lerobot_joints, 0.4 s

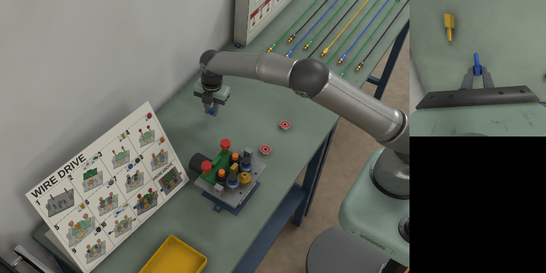R joints -29 53 -36 76 33 61 69, 662 96 47, 0 0 -100, -98 -17 0, 20. Torso joints 484. Base. Camera 43 991 1249, 37 -51 -78, -82 -58 -1
{"j1.pos": -29.3, "j2.pos": 53.3, "j3.pos": -35.8, "j4.pos": 75.7, "j5.pos": 32.6, "j6.pos": 60.9, "j7.pos": 68.8, "grip.pos": 18, "t1.pos": 483.7, "forward.pos": 0.0, "left.pos": 0.0, "turn_left.pos": 0.0}

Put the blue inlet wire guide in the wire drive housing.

{"j1.pos": -39.2, "j2.pos": 44.2, "j3.pos": -39.0, "j4.pos": 79.7, "j5.pos": 28.7, "j6.pos": 66.1, "j7.pos": 78.7, "grip.pos": 0, "t1.pos": 483.7, "forward.pos": 0.1, "left.pos": 0.2, "turn_left.pos": 0.0}
